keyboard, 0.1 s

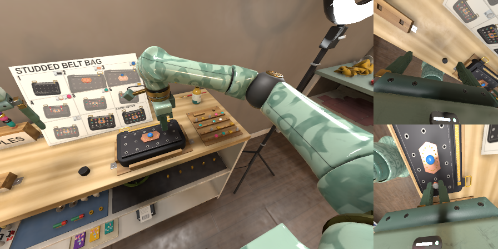R -83 338 345, 0 100 0, -37 0 93, 14. L -455 260 227, 0 100 0, 74 0 67, 110. Base. Camera 1280, 0 70 72, 100 0 0

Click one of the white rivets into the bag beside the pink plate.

R> f3 x7
